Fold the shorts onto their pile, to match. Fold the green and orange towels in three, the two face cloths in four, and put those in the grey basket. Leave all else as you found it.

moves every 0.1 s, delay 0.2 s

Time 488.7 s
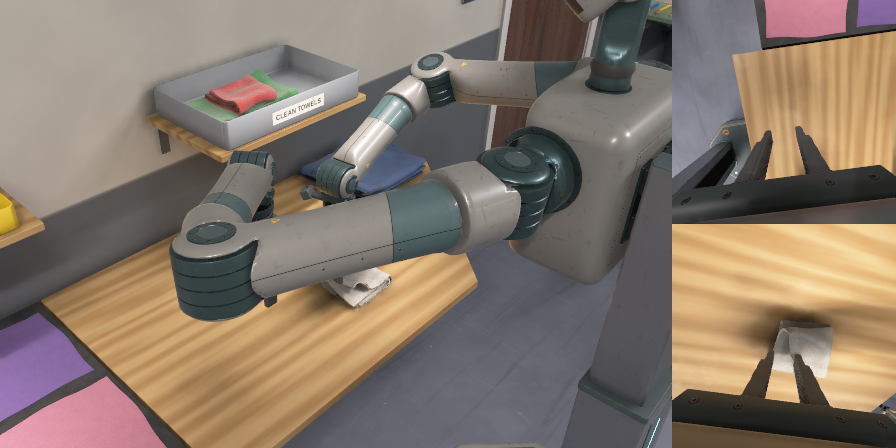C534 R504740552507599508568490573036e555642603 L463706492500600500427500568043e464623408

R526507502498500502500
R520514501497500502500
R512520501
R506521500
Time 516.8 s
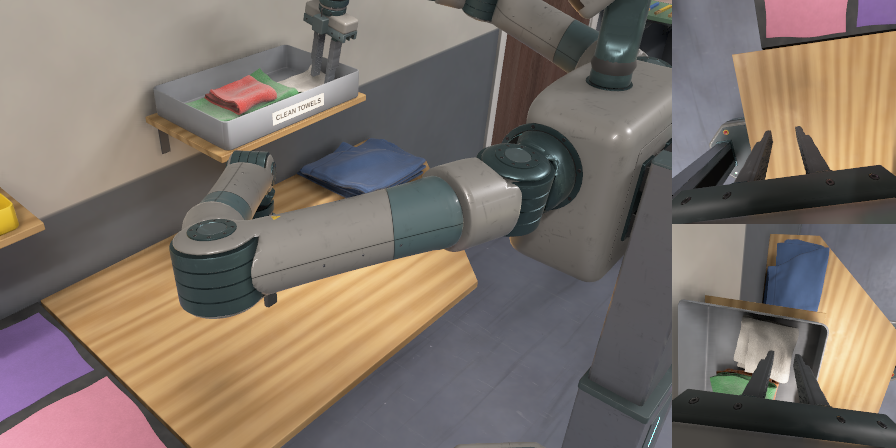C534 R490655639486598513572520433036e584603631 L463706492500600500427500568043e464623408

R497461505502500502500
R497466505502500502500
R498478503502500502500
hold
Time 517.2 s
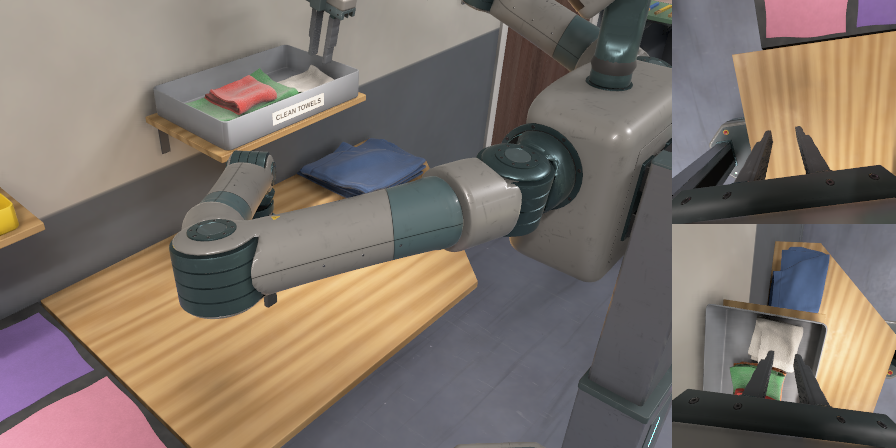C534 R488642640485598514571521433036e582596627 L463706492500600500427500568043e464623408

hold
hold
B501500500
B508499500
B519499500
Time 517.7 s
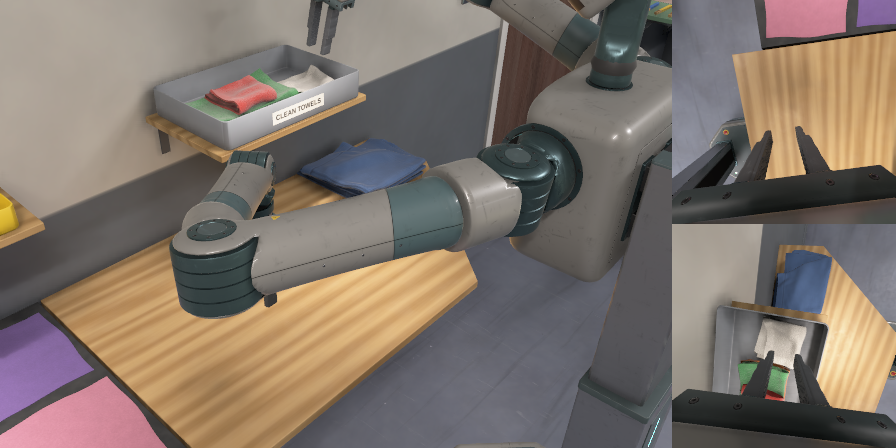C534 R488638641483597515571523434036e582593626 L463706492500600500427500568043e464623408

B531498499
B536498499
B533498499
B523498500
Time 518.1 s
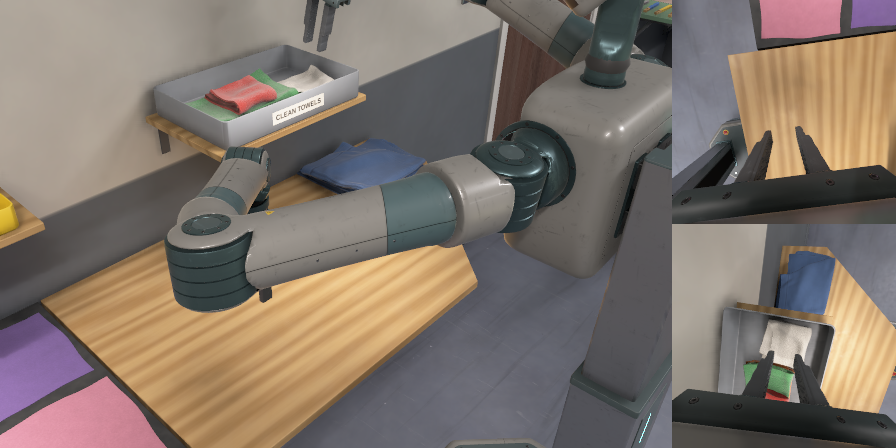C534 R484637645483597516571523434036e577593631 L459705497500600501427499568043e460623414

hold
R510491493
hold
hold
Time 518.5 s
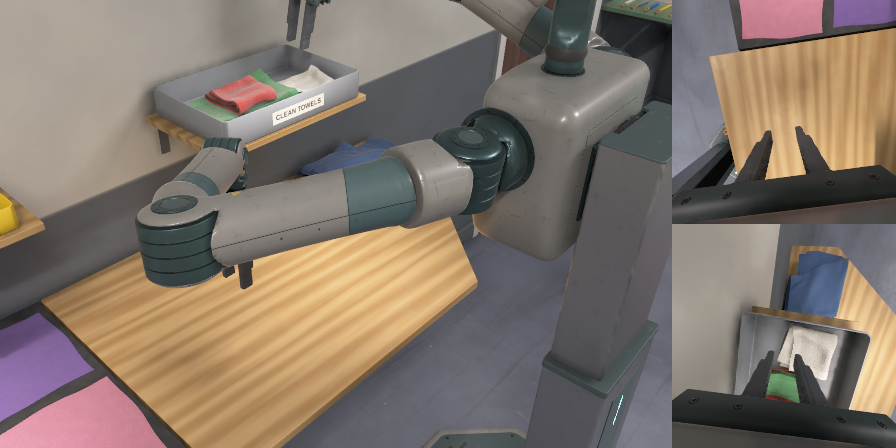C534 R475639655484598515571522433036e571593639 L450706506500600500427501568043e453623421

hold
hold
hold
hold
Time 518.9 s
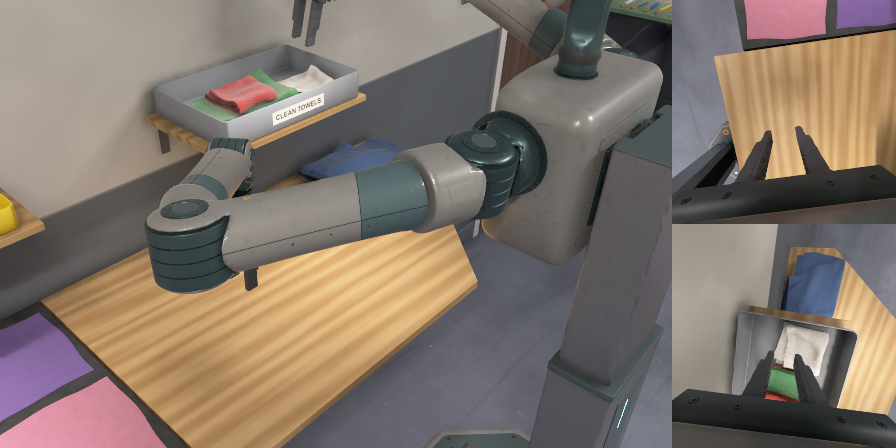C534 R478637652483597516571523434036e571593638 L453705504500600500427499568043e453623420

hold
hold
hold
hold
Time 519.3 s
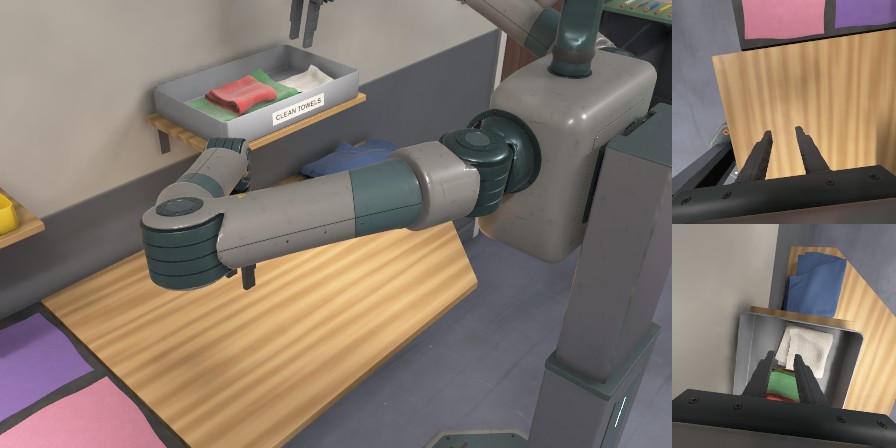C534 R477638653483597516571523433036e571593638 L452706505500600500427500568043e453623421

R498505498
R496510495499500499500
R493519490498500498500
R490526487497500497497
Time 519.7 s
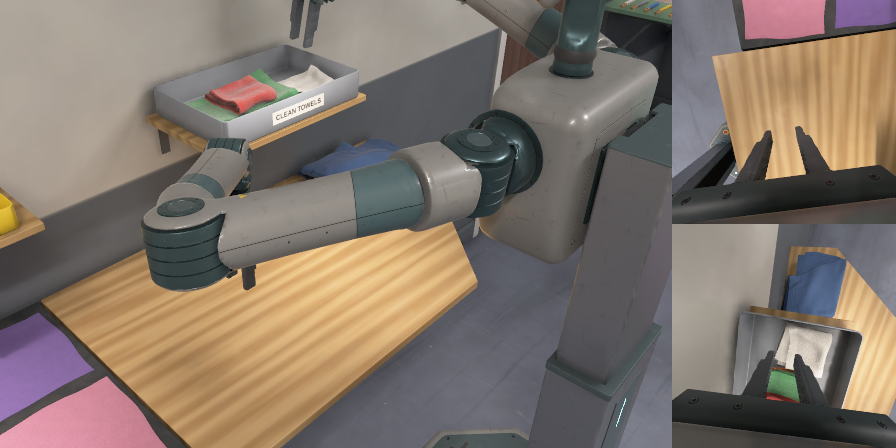C534 R476638653483597516571523433036e571593638 L452706505500600500427500568043e453623421

R488532486496500496500
R488534488496500496500
R491536490496499496500
R494536492497499497500
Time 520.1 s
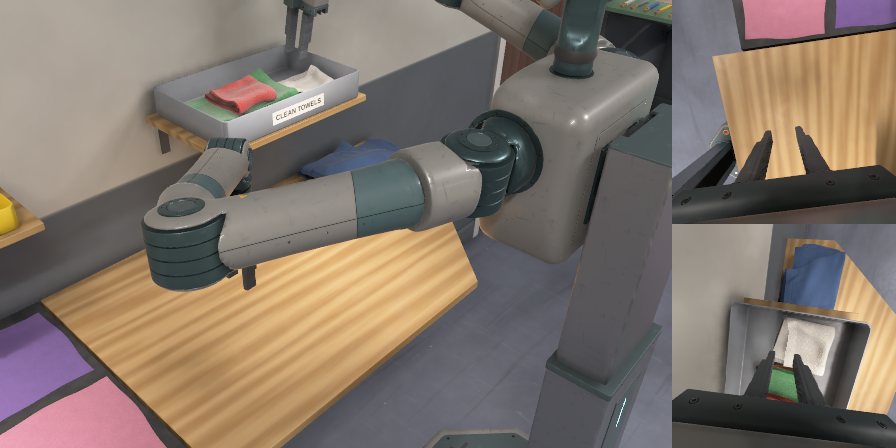C534 R473646649486598512572518433033e566597635 L452706505500600500427500568043e453623421

R498532494498500497500
R499525496
R501518497499500499500
R501512499499500499500
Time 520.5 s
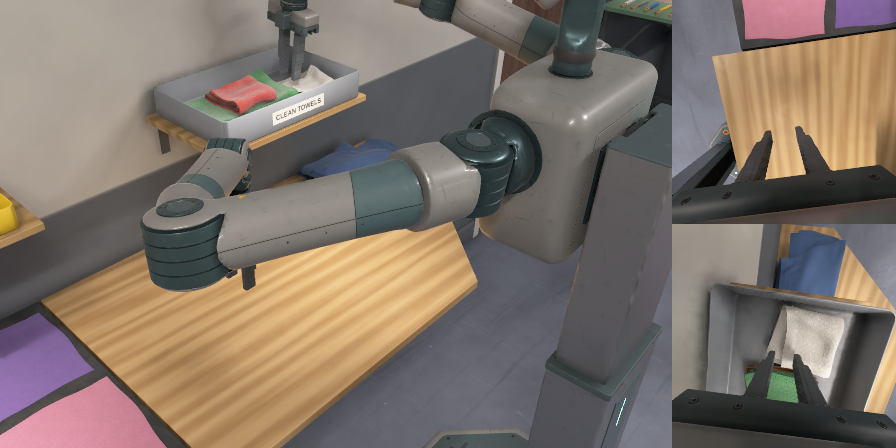C534 R469658647491599508573512433033e560604633 L452706505500600500427500568043e453623421

R502507499
hold
hold
R502501500
